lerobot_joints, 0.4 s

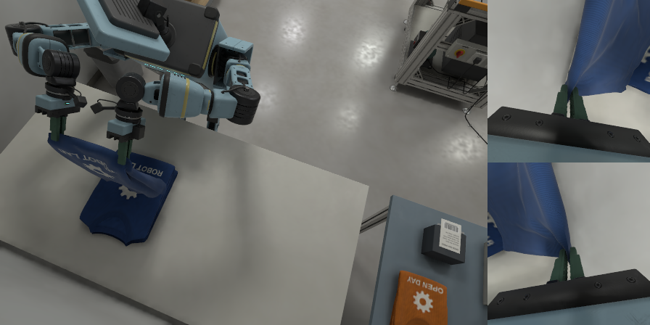R joints 149 26 -83 93 -105 91 -24, 606 -108 404, 71 -2 -70, 70 0 71, 7. L joints 150 26 -84 92 -103 89 -25, 608 109 402, 70 0 -72, -72 -1 -70, 7. Torso joints 364. Base. Camera 843 524 1159, -41 -10 -91, -32 95 4
{"right_j1.pos": 148.7, "right_j2.pos": 26.2, "right_j3.pos": -83.1, "right_j4.pos": 92.6, "right_j5.pos": -105.4, "right_j6.pos": 91.0, "right_j7.pos": -24.3, "right_grip.pos": 6, "left_j1.pos": 149.5, "left_j2.pos": 26.5, "left_j3.pos": -84.5, "left_j4.pos": 91.8, "left_j5.pos": -103.5, "left_j6.pos": 89.3, "left_j7.pos": -24.8, "left_grip.pos": 6, "t1.pos": 363.6, "forward.pos": 0.0, "left.pos": 0.0, "turn_left.pos": 0.0}

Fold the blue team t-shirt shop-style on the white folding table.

{"right_j1.pos": 146.0, "right_j2.pos": 22.9, "right_j3.pos": -85.0, "right_j4.pos": 83.1, "right_j5.pos": -111.9, "right_j6.pos": 84.1, "right_j7.pos": -29.3, "right_grip.pos": 5, "left_j1.pos": 146.6, "left_j2.pos": 23.5, "left_j3.pos": -86.2, "left_j4.pos": 83.1, "left_j5.pos": -110.2, "left_j6.pos": 82.3, "left_j7.pos": -29.8, "left_grip.pos": 6, "t1.pos": 363.7, "forward.pos": 0.0, "left.pos": 0.0, "turn_left.pos": 0.0}
